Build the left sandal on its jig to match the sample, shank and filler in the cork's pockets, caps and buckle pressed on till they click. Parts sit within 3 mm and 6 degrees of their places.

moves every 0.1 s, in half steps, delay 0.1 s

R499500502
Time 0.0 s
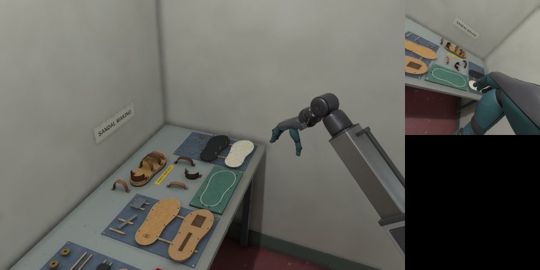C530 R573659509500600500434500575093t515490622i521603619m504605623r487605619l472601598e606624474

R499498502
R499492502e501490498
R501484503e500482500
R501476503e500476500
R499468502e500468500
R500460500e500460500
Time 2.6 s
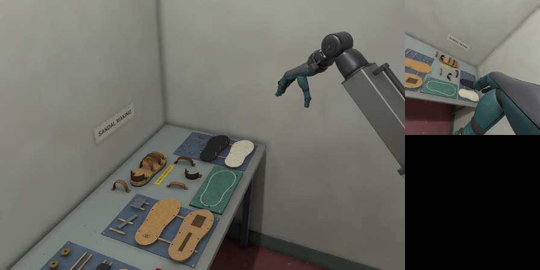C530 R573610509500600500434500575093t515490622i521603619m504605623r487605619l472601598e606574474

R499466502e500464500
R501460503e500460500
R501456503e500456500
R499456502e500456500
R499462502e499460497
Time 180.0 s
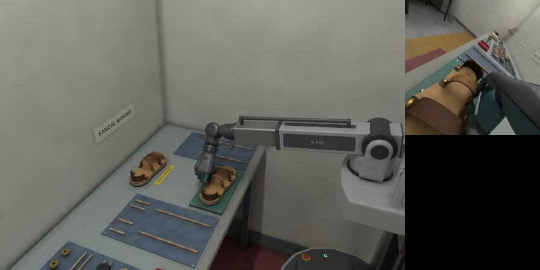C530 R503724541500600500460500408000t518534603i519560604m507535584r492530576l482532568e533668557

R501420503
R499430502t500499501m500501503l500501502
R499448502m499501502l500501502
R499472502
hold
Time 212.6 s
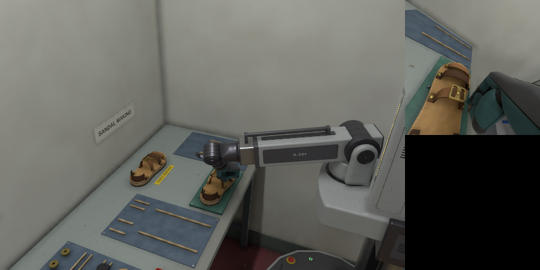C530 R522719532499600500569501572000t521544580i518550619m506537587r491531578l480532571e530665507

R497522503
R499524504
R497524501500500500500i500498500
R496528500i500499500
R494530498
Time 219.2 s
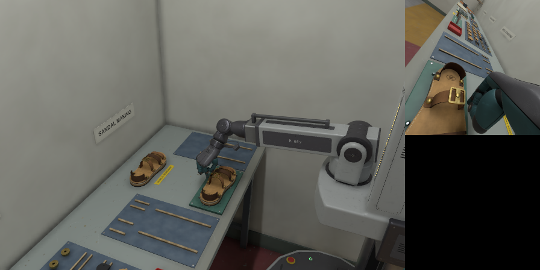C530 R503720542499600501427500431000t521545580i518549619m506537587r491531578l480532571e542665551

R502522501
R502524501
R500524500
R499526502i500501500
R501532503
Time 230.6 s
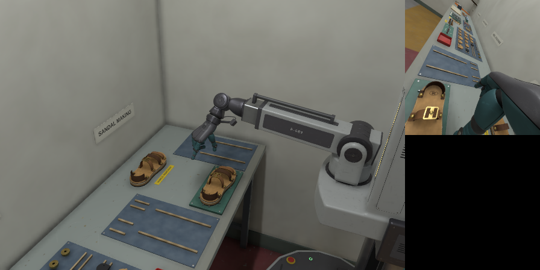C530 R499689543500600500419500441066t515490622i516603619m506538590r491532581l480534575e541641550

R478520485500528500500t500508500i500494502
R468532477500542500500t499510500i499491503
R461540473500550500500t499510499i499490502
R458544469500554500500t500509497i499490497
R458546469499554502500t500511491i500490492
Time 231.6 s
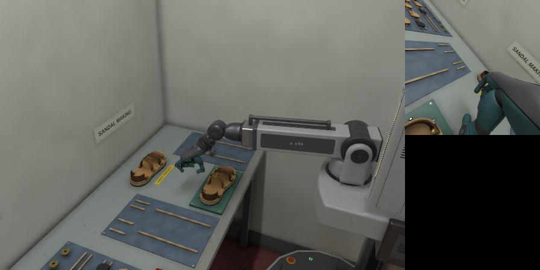C530 R484708532500600500400500510025t516517607i516577606m507537587r492531579l482533571e536656526

R499500502500500500500t501510498i501490500
Rt501511499i501493499
Rt501509499i501495499
Rt500502500i500499499
Rt500505497i502488494m500499498r500499497l501499498 B496500500
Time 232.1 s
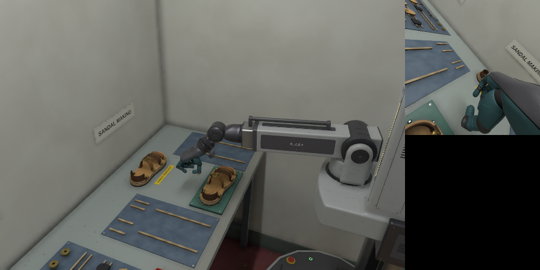C530 R484708532500600500401500510004t518532604i518565605m507536586r492531579l482533571e536656526

Rt499496500i500497500m499500500r500500499l501500500 B484500500
Rt500499500 B470500500
Rt500501500i499501501m500500501 B463500500
Rt502513494i503489493m500499498r500500497l500500498 B468500500
Rt500500501i500501500m500500501r499500500l500500501 B483500500
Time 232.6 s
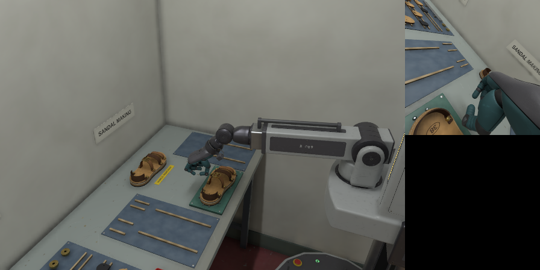C530 R496707527500600500401500510001t517532603i519560604m506536586r492531578l482532570e549656520

Rt500499502m500500501l500500501
hold
hold
hold
hold
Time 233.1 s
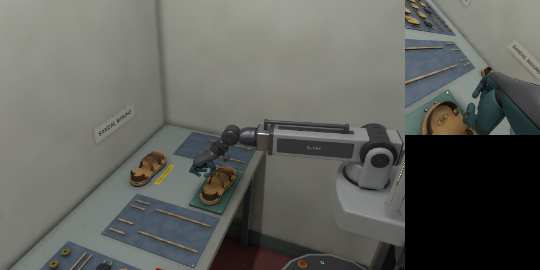C530 R498708526500600500401500510000t518534604i519561604m506536587r491531578l482532570e550656520

hold
hold
R499526502
R501550503
R501556503
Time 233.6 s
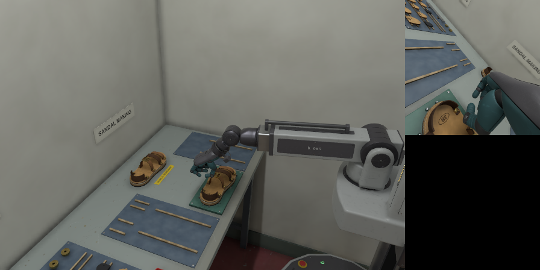C530 R498712526500600500401500510000t518533604i519562604m506536587r491531578l482532570e550660520

R501552503
R499532502
hold
hold
hold
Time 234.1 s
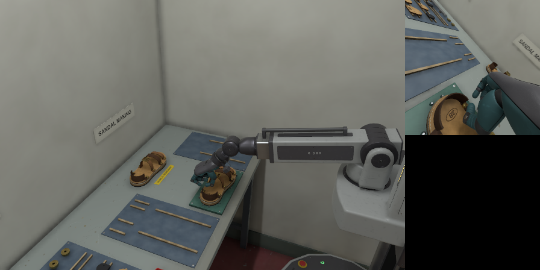C530 R498720526500600500401500510000t518533604i519562604m506536587r491531578l482532570e550666520

R501514503
R501526503499502502500
R499528502
R499526502t500502499i500499500
R499520502t500505500i501496500
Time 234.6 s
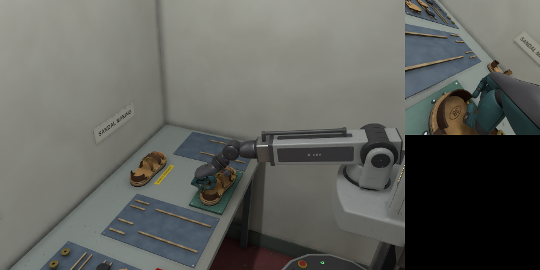C530 R499726526500600500401500511000t518533604i519562604m506536587r491531578l482532570e550670520

R499512502
Rt500504500i501496499
Ri500495499
Rt500499499i500498499m500500499r500500499l501500500
Rt500501498i500497498m500499496r501499496l501500497
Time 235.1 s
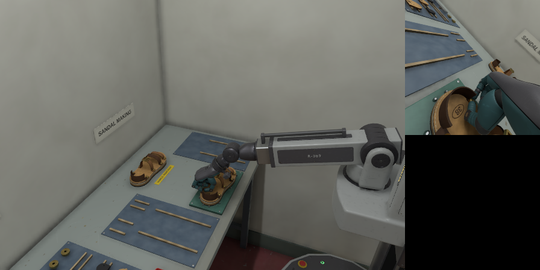C530 R499728526499600500401499511000t518538604i519556604m506536587r491531578l482532570e550672520

Rm500498496l502499496
Rt500504498i500496498m500498496r500499496
Rm500498496r500499496l502499496
Ri501496498m500498496r500499496l501499496
R499500502m500499496r500499496
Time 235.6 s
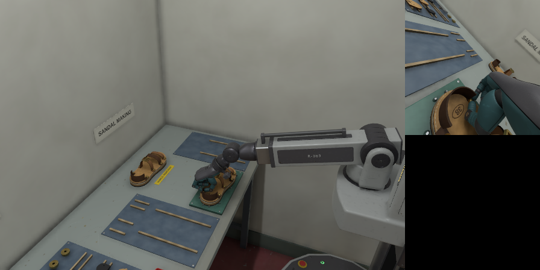C530 R499728526499600500401499511000t518538604i519556603m506533581r492530573l483531564e550672520

R499492502m500499496r500499496l501500497
R499482502m500499496r500499496l501500497
R499478504500502500500
R498476506500506500500m500500497r500500496l500501498
R497478507500514500500
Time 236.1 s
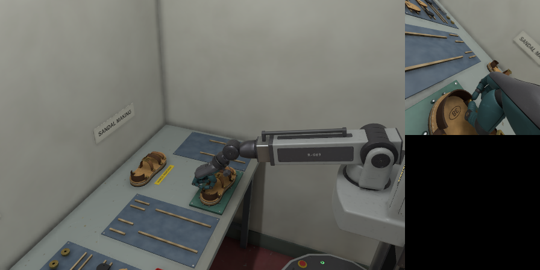C530 R498723527499600500401499513000t518538604i520556603m507532576r492529569l483530560e550668520

R496482509500518500500
R497488507500512500500m500500498r500500497
hold
hold
hold
R501514503
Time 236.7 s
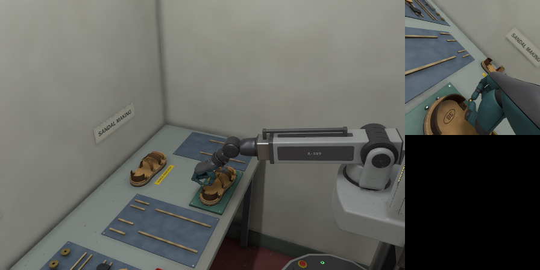C530 R498721528499600500402499522000t518538604i520556603m507533573r492529566l483531559e550666519

R503526503
R501526503
R499520502
R499516502
R499510502t500503498i500497498
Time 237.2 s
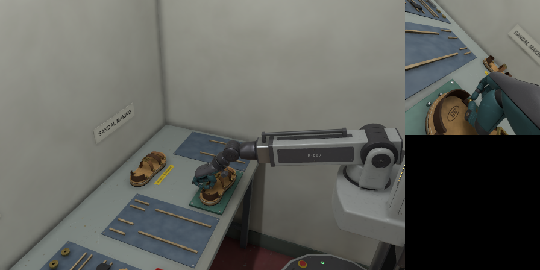C530 R499726528499600500402499522000t518538604i520556603m507532573r492529566l483531559e550671519

R499506502t500501499i500499499r500500499
Rt500499500i500501500r500500501l500500501
Rr499500500l500500499
Rt500498500r500500499l501500500
Rt500498500i500502500r500500499l501500500
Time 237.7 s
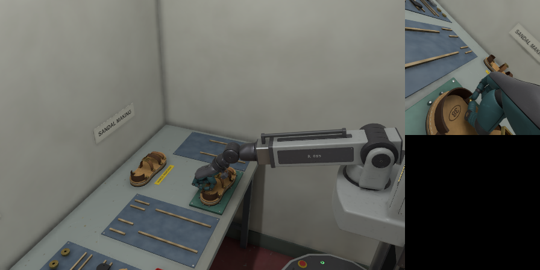C530 R499727528499600500402499522000t518537604i520557603m507532573r492529566l483531558e550671519

Rt500496500i500503501
Ri499505501m500500502r500500502l500500502
Rt500498500m500502508r499501506l499501504
Rm500502510r499501506l500500508
Rm500502508r499501506l500500505
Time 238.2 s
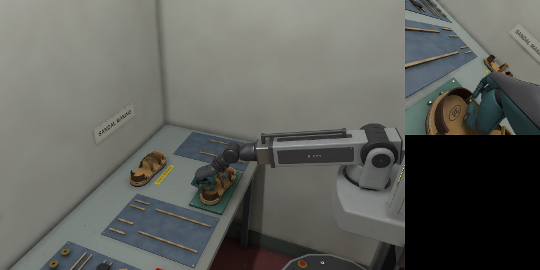C530 R499727528499600500402499522000t518533604i519562604m507534579r492529571l482532562e550671519

Rm500502507l500501505
Rm500501503r500501503l500501502
Rm500501503r500501503l500501502
Rm500501502r500501503l500501502
R499496502l500500504
R499476502l500500504
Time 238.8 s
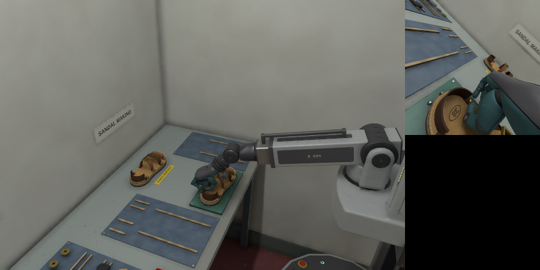C530 R499727528499600500402499522001t518533604i519562604m507535586r491531577l482532567e550671519

R499454502
R501444503
R501450503
R499470502
hold
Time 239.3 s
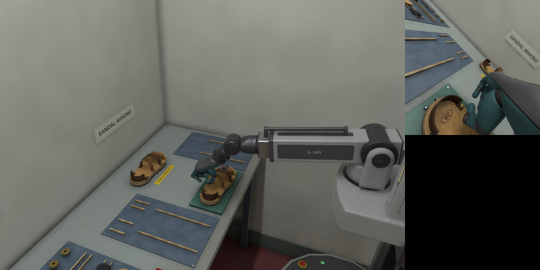C530 R499716528499600500402499522001t518533604i519562604m507536587r491531579l482532570e551662519

hold
hold
Ri500500501
Rt512506503i499507505m499503506r500501501
Rt534521501i497531510m497525528r499506514l499501505
Rt545538491i501561500m497572534r494546539l492519526
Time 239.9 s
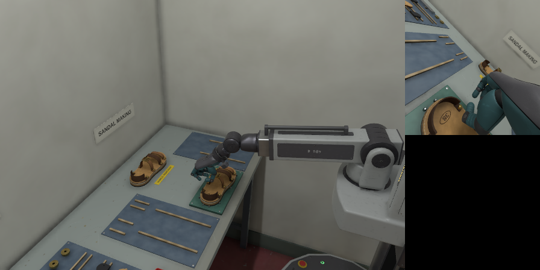C530 R499715528499600500402499522002t530538607i517571610m506540596r491532582l482532571e551661519

Rt536550477i505565487m496598512r492585530l482556530
Rt511552468i508548479m500589485r493596504l478579509
Rt491539475i508522484r497567483l484566491
Rt489522485i505505495m502512491l491537482
Rt495505497i499490510m501495504r500509492l499512491
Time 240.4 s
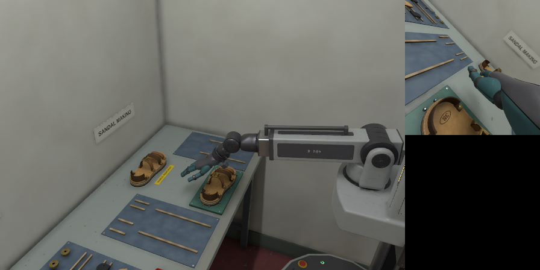C530 R499715528499600500402499522025t559602575i525638595m504646601r483634601l459613588e551661519

Rt498487509i492462525m500462521r500486509l500499501
Rt491471514i492433526m500418510r503439517l506468516
Rt478459510i496423513m502405484r506410498l515432508
Rt468454499i499449502m502429468r508416473l519425485
Ri500476497m502469473
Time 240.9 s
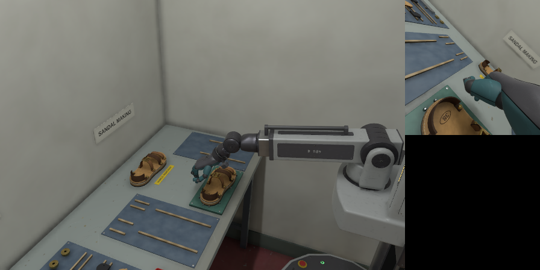C530 R499715528499600500402499522000t543572587i517565623m504555610r489564613l472570602e551661519

Rt484481494m501492489r502483479l508477475
Rt494494496m501496493r501495492l505496492
R499502502t498498498i500498500r500497492l503498494
R500510500500502500500t499499499i500498499l502499496
R498520499498504499500t499499499i501497499l501499496
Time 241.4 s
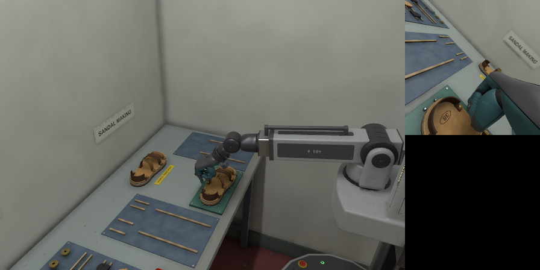C530 R499716528499600500403499522000t523546581i517552620m507536587r491532579l480533573e551662519

R498524499498504499500t499499499
R498522499500504500500t499500499i500498499
R500520500
R499520502t499500500i500498500
R499522502i500498500
